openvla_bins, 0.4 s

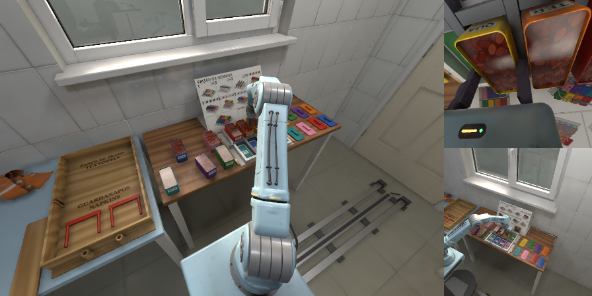R 161 -135 957, -1 69 72, -89 32 -33, 60. Base. Camera 660, 0 -69 -72

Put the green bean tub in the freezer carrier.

106 132 90 128 128 128 227 128 128 128
